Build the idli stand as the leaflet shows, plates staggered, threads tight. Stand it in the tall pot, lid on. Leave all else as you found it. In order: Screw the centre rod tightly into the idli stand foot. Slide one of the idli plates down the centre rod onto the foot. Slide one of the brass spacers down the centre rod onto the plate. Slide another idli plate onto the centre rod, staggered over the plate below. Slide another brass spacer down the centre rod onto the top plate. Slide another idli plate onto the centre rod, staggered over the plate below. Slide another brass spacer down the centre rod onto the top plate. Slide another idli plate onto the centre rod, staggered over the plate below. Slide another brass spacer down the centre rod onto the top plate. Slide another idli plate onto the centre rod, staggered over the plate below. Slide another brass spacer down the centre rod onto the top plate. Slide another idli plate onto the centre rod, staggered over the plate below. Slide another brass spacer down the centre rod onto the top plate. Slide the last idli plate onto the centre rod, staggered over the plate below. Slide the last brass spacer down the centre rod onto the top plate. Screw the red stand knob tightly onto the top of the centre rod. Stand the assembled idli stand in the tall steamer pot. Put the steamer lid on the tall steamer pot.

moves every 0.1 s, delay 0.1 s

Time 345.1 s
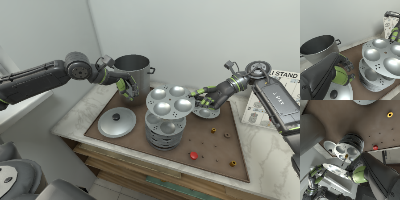C543 R539580339401494487495600499000t515539624i524549625m507550625r490543556l478542551e597578272 L481587349546587481462500408012t515466624i524440625m506440625r490460566l478461559e385557296

hold
hold
R501498498
hold
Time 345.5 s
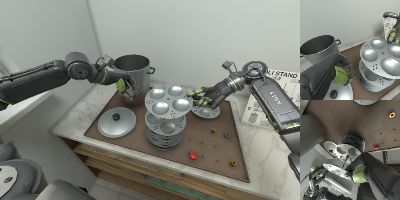C543 R538581340401495487495600499000t515539624i524549625m507550625r490543556l478542551e596578272 L481587349546587481462500408012t515466624i524440625m506440625r490460566l478461559e385557296

hold
hold
R501502498500501500500
R501506498
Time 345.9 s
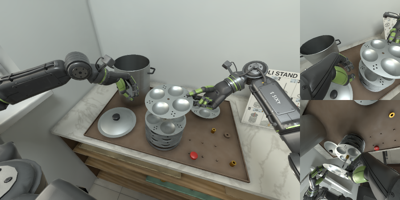C543 R538581340401495487495600499000t515539624i524549625m507550625r490543556l478542551e596578272 L481587349546587481462500408012t515466624i524440625m506440625r490460566l478461559e385557296

R501510498500502501500
R501511498
R501509498500501500500
R501508498500501500500t507539477
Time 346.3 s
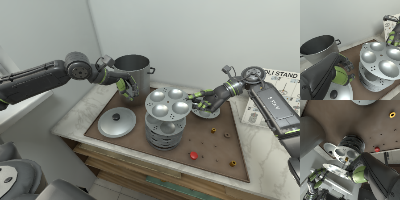C543 R538585340401494490494600499000t515539624i524549625m507550625r490543556l478542551e597581271 L481587349546587481462500408012t515466624i524440625m506440625r490460566l478461559e384557296

R501506498
R501505498
R501502499
R501501500
